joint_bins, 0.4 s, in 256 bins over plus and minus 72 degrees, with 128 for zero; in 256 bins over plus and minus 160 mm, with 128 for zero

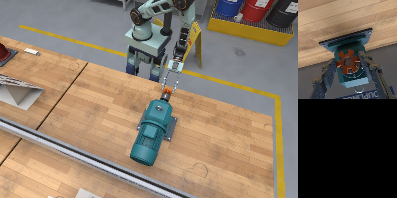R joints -76 49 15 136 75 -71 1, 262 348 129, 84 16 -51, -19 98 0, 56. Torso joints 431. Base. Camera 859 556 1018, -44 -27 -86, -52 86 0

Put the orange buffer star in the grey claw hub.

132 126 126 127 125 132 124 83 128 128 128 128
